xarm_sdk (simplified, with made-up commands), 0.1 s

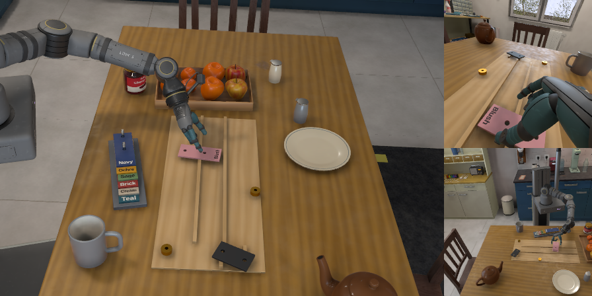R 611 -67 65, 54 -23 -81, -38 -92 1, 44, tips 12 1 105, 13 78 105, 5 37 62. Base. Camera 308 -1205 1027, 23 73 -64, 96 -26 5
arm.set_servo_cartesian([610.7, -66.9, 64.5, 179.5, -35.6, -22.2])
arm.set_gripper_position(465)
arm.move_thumb(12.4, 0.7, 104.5)
arm.move_index(12.8, 77.8, 105.4)
arm.move_middle(5.2, 36.9, 62.5)
base.move(0.0, 0.0, 0.0)

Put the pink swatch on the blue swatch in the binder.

arm.set_servo_cartesian([603.7, -64.3, 58.2, 179.9, -32.8, -22.4])
arm.set_gripper_position(352)
arm.move_thumb(12.5, 6.2, 105.0)
arm.move_index(12.8, 72.4, 105.9)
arm.move_middle(5.2, 36.9, 62.6)
base.move(-0.1, 0.1, 0.0)
